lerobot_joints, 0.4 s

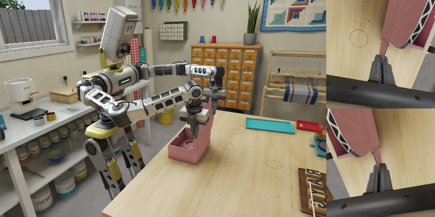R joints 82 25 -62 64 -102 103 -52, 567 -166 177, 0 14 -99, 100 -4 0, 2. L joints 94 19 -86 56 -83 91 -54, 576 112 177, 0 -14 -99, -100 4 0, 2. Torso joints 439. Base. Camera 813 -962 624, -41 83 -37, 90 43 -3
{"right_j1.pos": 81.6, "right_j2.pos": 25.1, "right_j3.pos": -62.3, "right_j4.pos": 63.7, "right_j5.pos": -101.5, "right_j6.pos": 102.9, "right_j7.pos": -52.0, "right_grip.pos": 2, "left_j1.pos": 93.8, "left_j2.pos": 19.0, "left_j3.pos": -86.4, "left_j4.pos": 56.4, "left_j5.pos": -82.9, "left_j6.pos": 91.1, "left_j7.pos": -54.2, "left_grip.pos": 2, "t1.pos": 439.4, "forward.pos": 0.0, "left.pos": 0.0, "turn_left.pos": 0.0}

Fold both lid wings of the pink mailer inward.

{"right_j1.pos": 80.7, "right_j2.pos": 26.6, "right_j3.pos": -61.8, "right_j4.pos": 67.3, "right_j5.pos": -101.9, "right_j6.pos": 102.2, "right_j7.pos": -46.7, "right_grip.pos": 0, "left_j1.pos": 93.9, "left_j2.pos": 20.8, "left_j3.pos": -86.7, "left_j4.pos": 60.5, "left_j5.pos": -83.7, "left_j6.pos": 89.8, "left_j7.pos": -48.1, "left_grip.pos": 0, "t1.pos": 439.4, "forward.pos": 0.0, "left.pos": 0.0, "turn_left.pos": 0.0}
